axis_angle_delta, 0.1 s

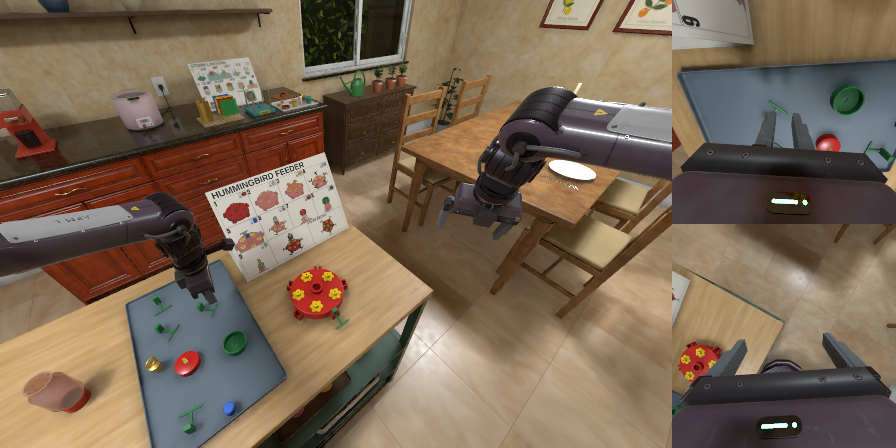R 549 -341 283, 27 -11 -96, -38 -92 -1, 110. L 543 300 87, 1 0 -100, -90 -44 -1, 22. Base. Camera 140 -6 678, 75 -5 -66, -7 -100 0

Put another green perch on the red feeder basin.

right position: 0.0 0.0 0.0
left position: 0.5 3.8 -0.5; rotation: -0.14 0.00 -0.99 0.8
